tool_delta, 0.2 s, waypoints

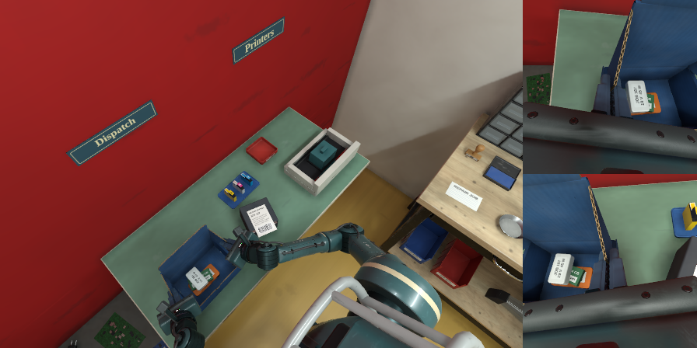R -121 994 334, -68 61 41, 49 -3 87, 3. L -274 998 169, -45 59 67, 84 2 55, 3. Base. Camera 1141, 0 85 52, 100 0 0

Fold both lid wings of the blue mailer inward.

R497486503482503516502 L498514502517503482501 B500500500
